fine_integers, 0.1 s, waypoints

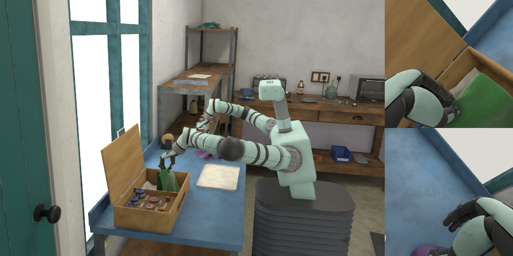R 529 -261 153, -21 0 -98, 98 0 -21, 39, tips 13 14 104, 18 65 105, 4 65 106. L 627 202 132, 0 0 -100, -100 0 0, 0, tips 13 -36 103, 16 -48 105, 4 -47 104. Base. Camera 290 1589 758, 16 -95 -28, -98 -17 3
52922,-26063,15303,-21106,-21129,2280,3872,1300,1369,10442,1814,6474,10508,384,6528,10557,62735,20250,13157,22240,-22162,13,0,1326,-3573,10259,1590,-4802,10473,374,-4715,10397,0,0,0

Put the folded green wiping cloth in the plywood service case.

52920,-26094,15271,-21179,-21207,2144,3806,1315,1345,10442,1811,6491,10508,385,6538,10554,62731,20250,13215,22243,-22158,11,0,1543,-5367,9364,1699,-3444,9926,399,-4110,10118,-17,-90,-7
